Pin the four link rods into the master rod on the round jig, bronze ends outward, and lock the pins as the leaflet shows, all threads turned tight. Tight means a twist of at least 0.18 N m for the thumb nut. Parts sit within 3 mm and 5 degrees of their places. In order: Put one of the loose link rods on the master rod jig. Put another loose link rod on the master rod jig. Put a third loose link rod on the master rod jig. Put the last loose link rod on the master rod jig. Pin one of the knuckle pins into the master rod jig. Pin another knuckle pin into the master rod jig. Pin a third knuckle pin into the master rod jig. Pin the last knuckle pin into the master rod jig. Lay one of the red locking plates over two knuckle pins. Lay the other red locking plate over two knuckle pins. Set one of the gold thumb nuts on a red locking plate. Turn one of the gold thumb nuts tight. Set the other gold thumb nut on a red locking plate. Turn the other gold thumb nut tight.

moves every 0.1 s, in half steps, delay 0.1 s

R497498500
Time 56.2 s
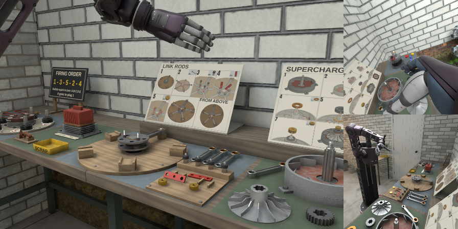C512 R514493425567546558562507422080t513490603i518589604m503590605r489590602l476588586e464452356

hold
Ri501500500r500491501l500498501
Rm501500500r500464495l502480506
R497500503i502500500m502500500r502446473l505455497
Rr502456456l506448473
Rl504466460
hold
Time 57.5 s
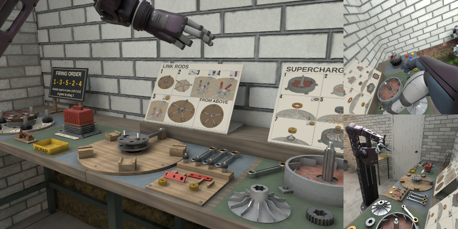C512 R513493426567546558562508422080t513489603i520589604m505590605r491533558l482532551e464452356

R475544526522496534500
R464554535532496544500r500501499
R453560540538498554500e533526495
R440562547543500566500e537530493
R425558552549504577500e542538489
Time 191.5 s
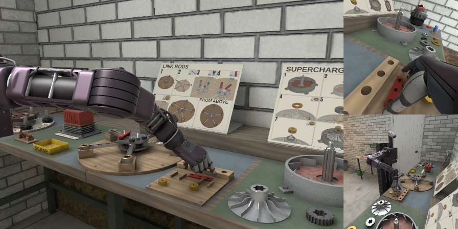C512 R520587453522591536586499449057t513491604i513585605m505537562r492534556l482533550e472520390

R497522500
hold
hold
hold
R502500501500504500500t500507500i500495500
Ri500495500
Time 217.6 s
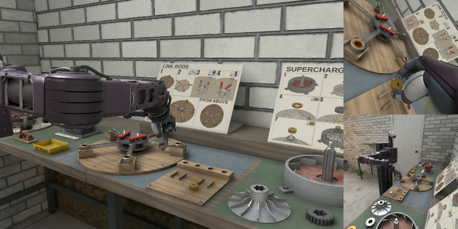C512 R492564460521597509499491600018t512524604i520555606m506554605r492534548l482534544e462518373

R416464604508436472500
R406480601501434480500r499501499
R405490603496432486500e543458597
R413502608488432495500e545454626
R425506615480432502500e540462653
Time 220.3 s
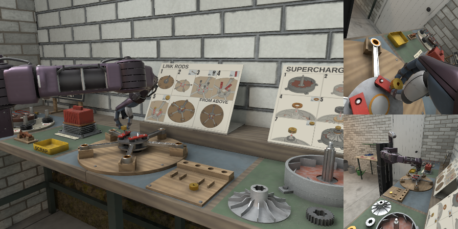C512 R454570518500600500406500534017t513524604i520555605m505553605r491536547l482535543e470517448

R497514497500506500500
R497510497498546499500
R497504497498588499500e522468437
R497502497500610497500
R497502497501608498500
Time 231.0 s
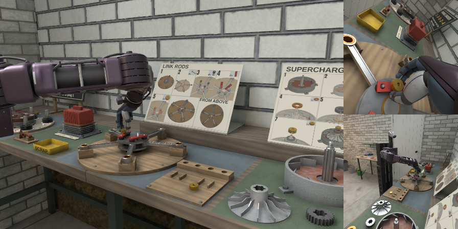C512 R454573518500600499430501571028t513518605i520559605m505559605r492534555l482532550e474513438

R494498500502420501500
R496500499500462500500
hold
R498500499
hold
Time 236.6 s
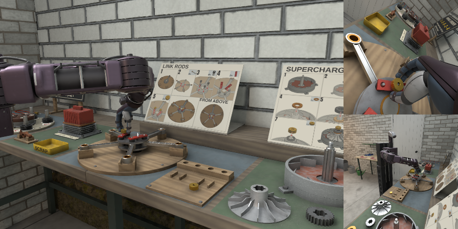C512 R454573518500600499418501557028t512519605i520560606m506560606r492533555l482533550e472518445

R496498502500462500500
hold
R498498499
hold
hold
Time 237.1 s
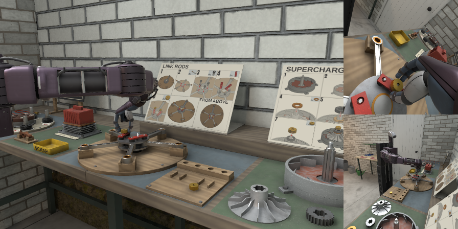C512 R454573518500600500406500534028t512519605i520560606m506560606r492533555l482533550e470519448

R497500500500504500500t501506500i500493500m500494500
R496500499500508500500
R497500497500516500500t500506500i500492500m500494500
R498500499500528500500t500500499i500492500m500494500e510488477
R498500499500560497500t501504499i499496499m500498499
R498500499500592497500t502511497i498493497m499495497r500501499l500500499e519458437
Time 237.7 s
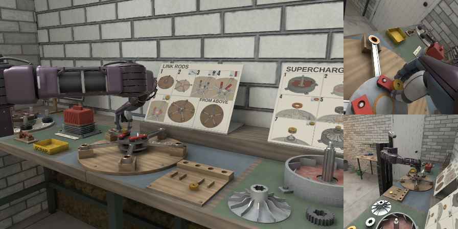C512 R454573518500600500412500547020t511521605i521553607m506554606r492533555l482533550e472517444

R498500499501604498500t503519495i498491496m499493496r500500497l501500498
R500500500502598501500t504520494i498490496m499491496e502426467
R497498500502588501500i498489496l501500498
R497498500500578500500r500500498l500500498e481414510
R496498499500570500500m500492497r500500498e488452505
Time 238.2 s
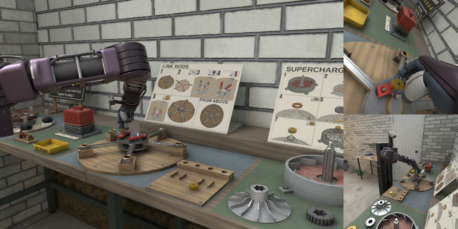C512 R454573518501600499469501595017t512523604i520554606m505553605r492533552l483533548e472500438

R496500499500566500500r500500498l500500498e501500496
R496500499500578500500e511540493
R497500500500598500500r500500498l500501498
R497498500501616498500
R497498500501622498500e477504570
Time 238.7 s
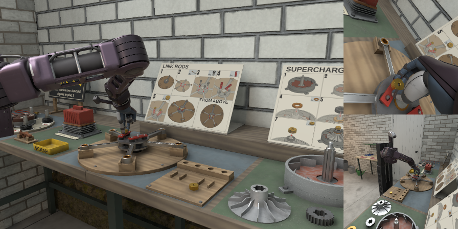C512 R454573518500600499533501594017t511524604i520554606m505554605r492533550l482534545e472504440

R496500502501624498500i498488496r499501499l500501498e454470597
R496500502500624500500e429434611
R497500500498624499500e408424614
R497498500498626499500t505517495r500501499e399436609
R497498500497624497500e398458597
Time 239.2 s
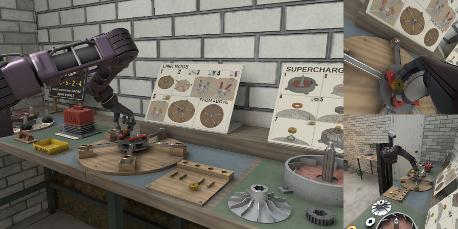C512 R454573518499600500597501523017t511524604i520554606m505554605r491534548l482535543e456492464

R497498500498626499500e409482582
R497498500498600499500e434500559
R496498502500558500500
hold
hold
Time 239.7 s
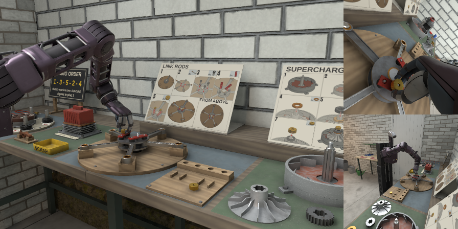C512 R454573518501600500587500451017t511523604i520553605m505553605r492535548l482535543e443491475

hold
R497498500499496502500t502509498i499494499m500496499
R497498500499482502500t500499500i500499500m500499500e509500492
R497500500499446502500t500498500i500502500m500502500
R497500500500408500500t500496500i500504500m500504500
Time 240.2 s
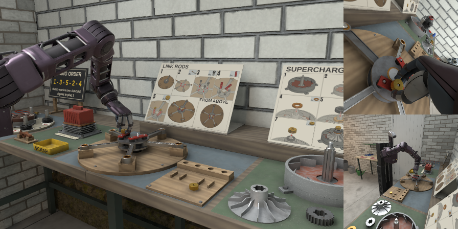C512 R454573518500600500589500454019t512522605i520554606m505554606r492535548l482535543e444490475

R497500500500382500500t500496500i500505500m500505500e553482440
R496498499500376500500e576500420
R496500499499374502500t500499500r500500502l500500501e591524406
R497500500502376501500t501501500m500501500r500498503l500499504e595550392
R497500500502376501500r500499505e586562390
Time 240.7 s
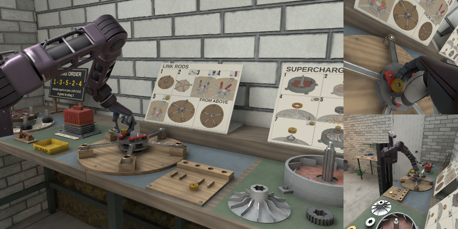C512 R454573518500600499587501549028t511518605i520559606m505559606r492535548l482535543e462491456

R500498500503378500500r500500503l500499502
R501498498501384498500r500499502l501498503e542528417
R498500499500394500500r500500502l501499503
R499500502499406502500
R500498503502422501500e499490492
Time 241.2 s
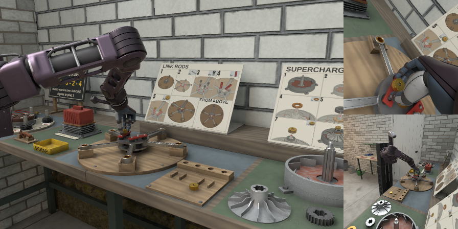C512 R453573518500600499512501599027t513519605i520559606m505560606r492533553l482532549e470496440

R502498504503434500500r500500502l500500501e514534483
R502500501503438500500
R501500498500430500500r500500501
R498500499500416500500
R496498502500404500500
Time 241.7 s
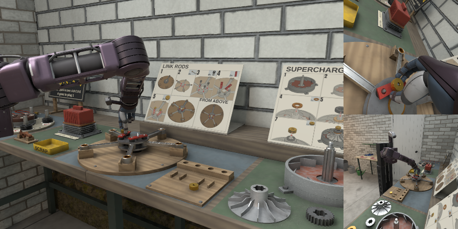C512 R454573518500600499462501593027t513519605i520559606m505559606r492533555l482532550e473505437

R496498502500390500500e487562555
R496498502502388501500
R494500500502420501500
R496500499
R497498497500492497500
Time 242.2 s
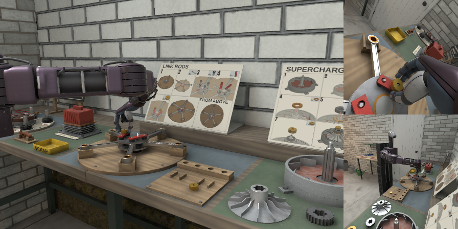C512 R454573518499600500406499535027t513519605i520559606m505559606r492533555l482532550e471520448

hold
hold
R497500500500504500500t500505500i500492500m500494500
R497500500500508500500
R498500499500516500500t500505500i500492499m500494500e506490487
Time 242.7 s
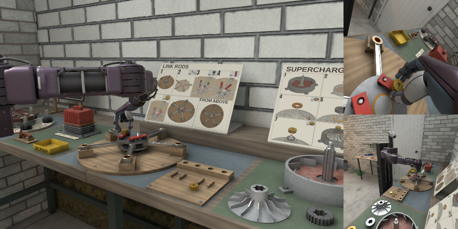C512 R454573518500600500406500535026t513520605i520558606m505558606r492533555l482532550e471519448

R498498499500528500500t500500499i500497499m500494500
R498500499498560499500t501504499i499494499m500497499
R498500499498592499500t502511497i498492498m500495497r500501499l500501499e518460442
R500498500501606498500t503518495i498489497m500493496r500500497l501500498
R498498499501602498500t503519495i498488496m500491496
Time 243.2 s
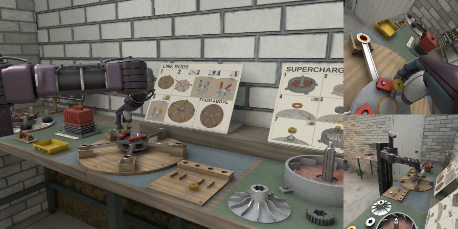C512 R454573518501600499431501573018t512522604i520553606m505554605r492534555l482533549e474512438

R497498500503592500500r500500498l501500498e483396499
R498498499502578501500m499491496r500500498l500500498e474398515
R497498497502566501500r500500498l500500498e479434516
R494500498499560502500t504518495i497488496r500500498l500500498e497492500
R494500498500568500500e513540490
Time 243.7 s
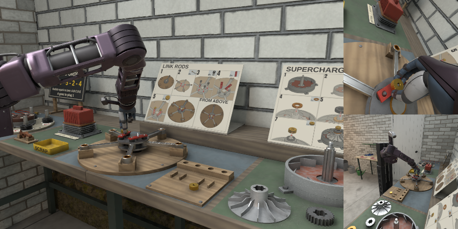C512 R454573518500600500491500600017t511523604i521553606m505553605r492534551l482533546e470496439

R497500497500590500500t505517495r500500498l500501498e514558502
R498498499501610498500
R497498500501622498500e482520564
R497498500500624500500i498487495r500501499l500501499e463488587
R494500500498624499500e437454607
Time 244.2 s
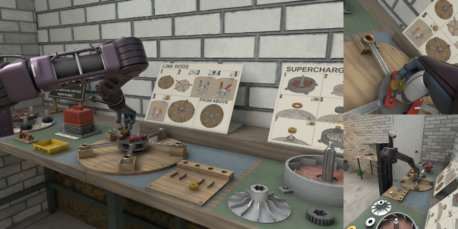C512 R454573518500600500564500577017t512523604i521553606m505553605r492533549l482534544e469502447

R496500499498624499500e417434613
R496498499497624497500t505518494i497488496r499501499l500501499e398430613
R497498500498626499500e393446601
R497498500498624499500e406478585
R497498500500608500500e430500564
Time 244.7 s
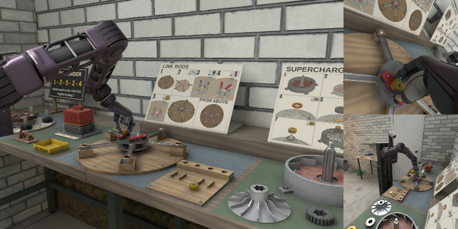C512 R454573518500600500599500487017t512523604i520553606m505553605r491535548l482535543e448490471

R496498502500566500500m500493497r500501499
hold
hold
R497498500499496502500t505516496i498490497m500494498
R497498500497484500500t502507499i499496499m500497499e509500492
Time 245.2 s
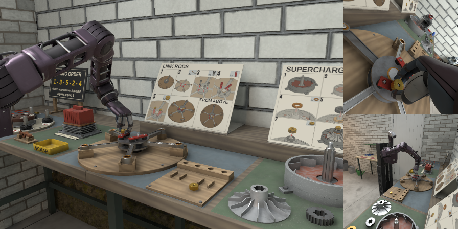C512 R454573518501600501587500451017t511523604i520553606m505553605r491536547l482535543e443491475

R497498500499446502500t500499500i500501500m500501500
R497498500499408502500t500497500i500503500m500503500
R496500499499382502500t500496500i500505500m500505500e552480439
R496500499499376502500t500496500m500504500e575504422
R496500499500374500500t500499500i500505500m500503500r500499501l500500501e591526406
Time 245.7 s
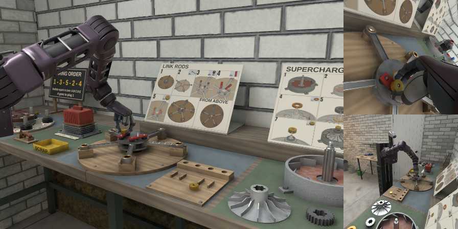C512 R454573518500600499600500510025t512519605i520557606m505557605r491536547l482535543e453488465

R497498500502376501500m500502500r500499503l500499503e596548390
R497498500502374501500i500501499e586562390
R500500500502378501500t501501500r500499505l500499503
R500500500501384498500r500499504e539528423
R498500499500392500500r500500503l501498503
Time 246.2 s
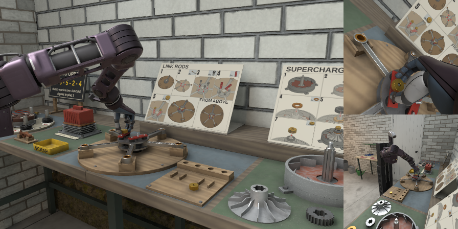C512 R454573518499600499553501585028t512518605i520560605m505559605r491535550l481534546e468496445

R497498500502406501500r500500503
R502498501502422501500r500500502l501499502e501492490
R503498505503434500500e514534483
R502500504501438498500r500500501l500500501
R500500500500430500500l500500501
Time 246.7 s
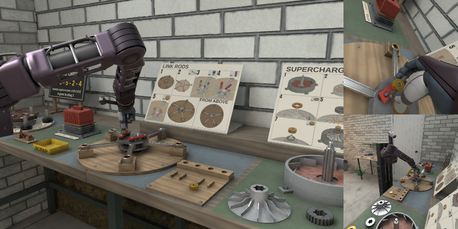C512 R454573518500600499478501597028t513519605i520560605m505560605r492534555l482533549e472501438

R498500499500416500500
R496498499500404500500
R497498500502390501500
R496498502502388501500e477540573
R494500500502420501500
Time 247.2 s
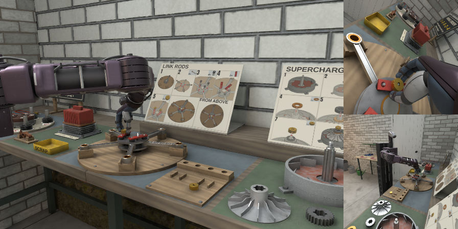C512 R454573518501600499424501565028t513519605i520560605m505560605r492534555l482533550e473516441

hold
hold
hold
R498500499498500499500
hold
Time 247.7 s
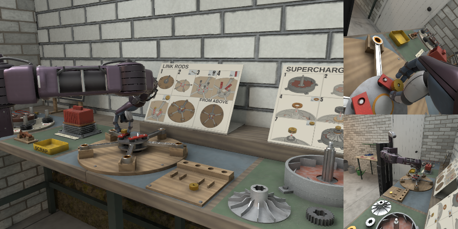C512 R454573518500600500406500534028t513519605i520560605m505560605r492534555l482533550e471518448

hold
R499498502500504500500t500505500i500496500m500495500
R499498502500508500500
R499498502500516500500t500505500i500496500m500495500
R497498500501528498500t499500500i500496500m500495500
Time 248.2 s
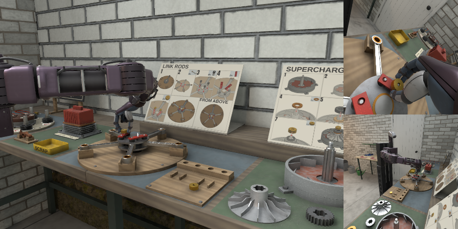C512 R454573518500600500407500536022t513522605i520557605m505556605r492534555l482533550e471518448

R497498500500560497500i500496500m501497500
R497498500500592497500t500506499i500499500m500498499e519462437
R498500499500602500500t502514496i499497498m500495497r500500498l500501499
R498500499502596501500t503520494i499494498m499492496l501500498e502426467
R496498502502586501500i498492498m500491496r500500497
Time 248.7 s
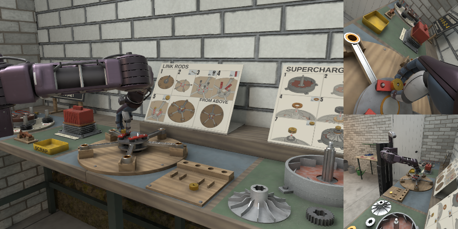C512 R454573518501600499438501578019t512523605i520555605m505555606r492534555l482533549e474512438

R494498500502578501500l501500498e480412512
R494498500500570500500t503517495i499491498r500500498l500500498e486448507
R494498500499564502500r500500498l500500498e501498496
R494500500500574500500t505517494r500500498l500500498e511538493
R494498500500594500500
